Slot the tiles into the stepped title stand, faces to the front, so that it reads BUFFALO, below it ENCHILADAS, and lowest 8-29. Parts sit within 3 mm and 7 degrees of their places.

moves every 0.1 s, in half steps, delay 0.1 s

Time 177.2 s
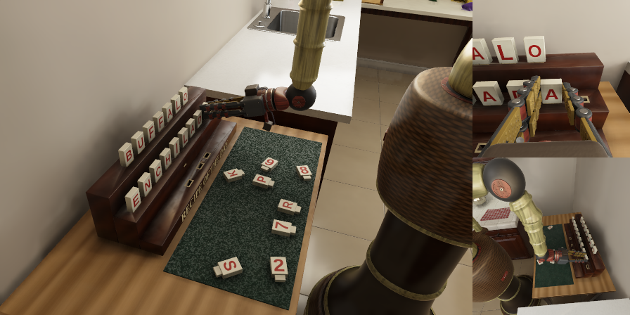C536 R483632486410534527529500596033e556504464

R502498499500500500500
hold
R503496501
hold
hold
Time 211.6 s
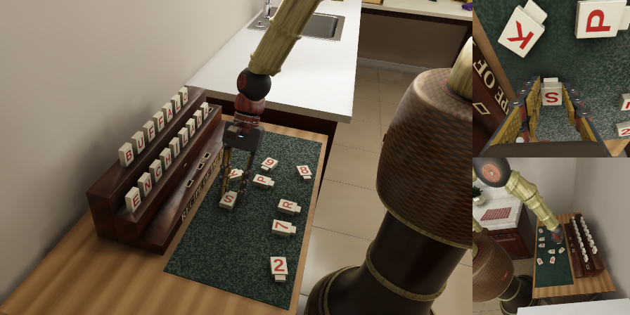C536 R501655419486592463593500464033e564499442

R504496500
hold
hold
hold
hold
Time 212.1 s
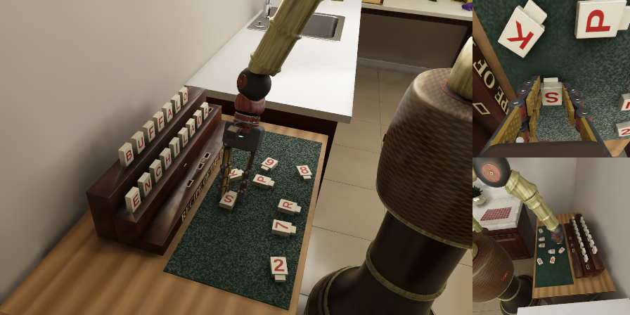C536 R501655419486592463593500464033e564499442

hold
R503496501500500500510
hold
hold
hold
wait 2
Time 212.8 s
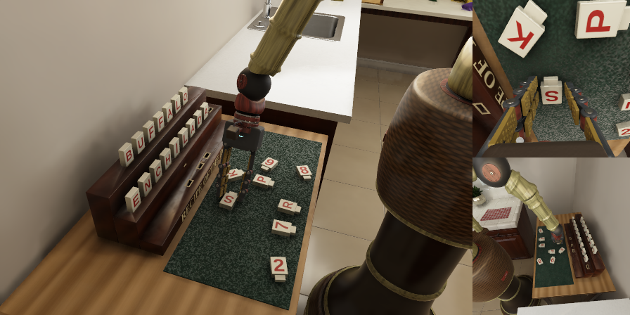C536 R501655419486592463593500464043e564499442

R505486504
R508466511
R509446518504494503500
R511434521507482505500
R509440513513460507500
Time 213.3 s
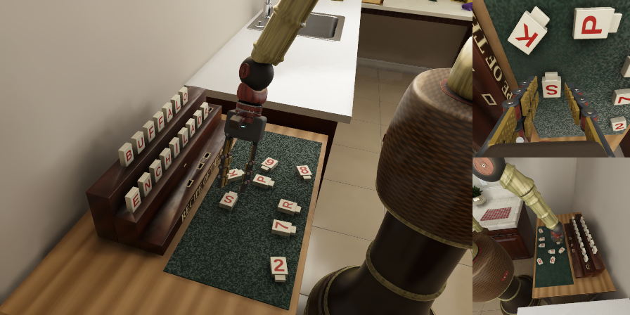C536 R502647422486592465594502467043e567494443

R504456503521434509500
R499472494526418511500
R496482488526412511500
R496486488523408508500
R498490488521408505500
